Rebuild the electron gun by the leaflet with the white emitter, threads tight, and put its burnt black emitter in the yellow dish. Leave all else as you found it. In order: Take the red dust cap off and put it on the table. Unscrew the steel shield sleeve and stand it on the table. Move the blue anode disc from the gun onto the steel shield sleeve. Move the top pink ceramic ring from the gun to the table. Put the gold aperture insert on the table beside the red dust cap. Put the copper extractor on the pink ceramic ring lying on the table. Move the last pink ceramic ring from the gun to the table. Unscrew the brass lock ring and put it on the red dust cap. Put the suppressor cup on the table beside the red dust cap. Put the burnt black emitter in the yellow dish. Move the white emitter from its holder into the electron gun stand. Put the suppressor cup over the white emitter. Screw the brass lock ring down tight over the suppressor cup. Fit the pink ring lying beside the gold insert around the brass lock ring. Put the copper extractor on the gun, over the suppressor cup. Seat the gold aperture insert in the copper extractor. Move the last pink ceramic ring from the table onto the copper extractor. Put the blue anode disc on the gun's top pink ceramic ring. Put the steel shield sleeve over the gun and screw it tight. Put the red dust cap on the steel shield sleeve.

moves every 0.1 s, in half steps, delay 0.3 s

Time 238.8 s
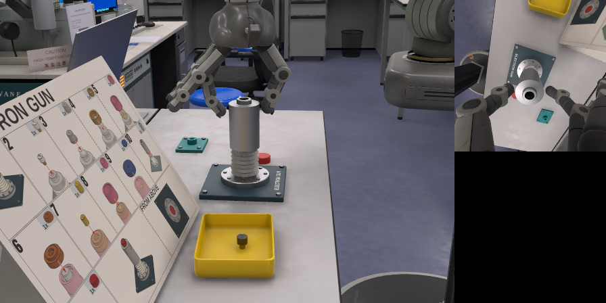C520 R503573495500600500403500478063t500455676i530624657m500542678r470624658e569468558

R502500498500400500500
R502502500500400500500
R500500502500402500500
R500500502500402500500
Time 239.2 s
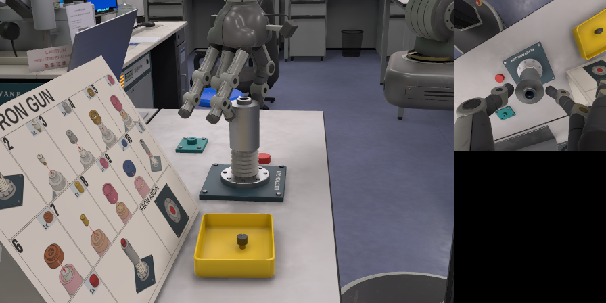C520 R502573494500600500448500415063t500455676i530624657m500542678r470623658e565469562

R502500500500402500500
R502500500500402500500
R500500500500400500500
R500500500500400500500
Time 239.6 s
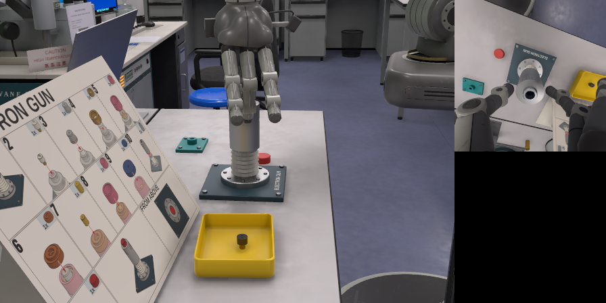C520 R503573494500600500523500403063t500455676i530624657m500542678r470623659e562470566

R500500500502402500500
R502500502502402500500
R500500502500402500500
R500500502500412500500
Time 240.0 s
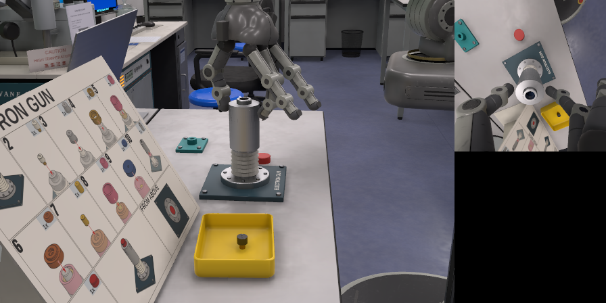C520 R503573494500600499585500447063t500455676i530624657m500542678r470623659e559472570

R500500502500448500500
hold
hold
Rt500501500m500499500r500502498
